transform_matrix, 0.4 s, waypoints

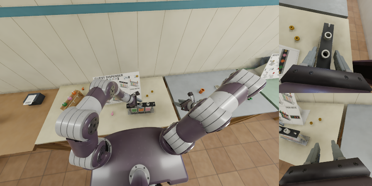R 342 -379 1024, 65 27 -71, 38 -92 0, 38. L 391 -76 972, -4 -68 -73, -100 5 1, 56. Base. Camera 12 -12 1709, 56 -8 -82, -14 -99 0
right matrix: 0.653 0.380 0.655 0.342 0.268 -0.925 0.270 -0.379 0.708 -0.001 -0.706 1.024; gripper: 0.038
left matrix: -0.032 -0.999 -0.040 0.391 -0.734 0.051 -0.677 -0.076 0.679 0.007 -0.734 0.972; gripper: 0.056
base: 0.000 0.000 0.000

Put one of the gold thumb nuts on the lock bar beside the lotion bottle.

right matrix: 0.559 0.758 0.336 0.367 0.653 -0.652 0.387 -0.360 0.512 0.003 -0.859 1.008; gripper: 0.045
left matrix: -0.029 -0.999 -0.024 0.400 -0.740 0.038 -0.672 -0.052 0.672 -0.001 -0.740 1.000
